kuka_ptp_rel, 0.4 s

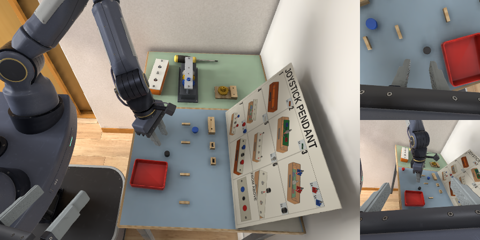R joints 35 -6 1 125 53 80 27, 330 -192 1121, 32 89 -32, 90 -18 40, 110. L joints 15 47 39 112 102 -44 52, 473 80 875, 28 -12 -95, -40 -92 0, 34. Torso joints 514. Base. Camera 543 -302 1524, -1 57 -82, 100 4 1

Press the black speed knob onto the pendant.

L: PTP_REL {A1 -2.72, A2 1.83, A3 -1.15, A4 -0.41, A5 -3.14, A6 0.23, A7 5.99}
